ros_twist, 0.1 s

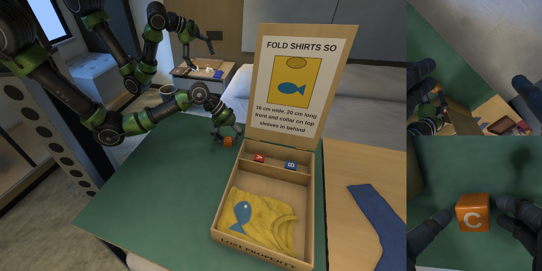R 644 -131 34, 15 2 -99, -94 30 -14, 48, tips 0 -33 145, 12 32 146, -12 32 147. L 549 121 274, 42 0 -91, 79 50 37, 84, tips 0 51 145, 12 -50 147, -12 -50 147. Base. Camera 603 -748 607, -7 75 -66, 100 3 -7

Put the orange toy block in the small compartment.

right_twist: {linear: {x: -0.002, y: 0.005, z: 0.002}, angular: {x: 0.00, y: 0.00, z: 0.00}}
right_gripper: {position: 0.048}
right_thumb: {thumb_x: 0.000, thumb_y: 0.012, thumb_z: 0.000}
right_index: {index_x: 0.000, index_y: 0.000, index_z: 0.000}
right_middle: {middle_x: 0.000, middle_y: -0.011, middle_z: 0.000}
left_twist: {linear: {x: 0.000, y: 0.000, z: 0.000}, angular: {x: 0.00, y: 0.00, z: 0.00}}
left_gripper: {position: 0.085}
left_thumb: {thumb_x: 0.000, thumb_y: 0.000, thumb_z: 0.000}
left_index: {index_x: 0.000, index_y: 0.000, index_z: 0.000}
left_middle: {middle_x: 0.000, middle_y: 0.000, middle_z: 0.000}
cmd_vel: {linear: {x: 0.000, y: 0.000}, angular: {z: 0.00}}
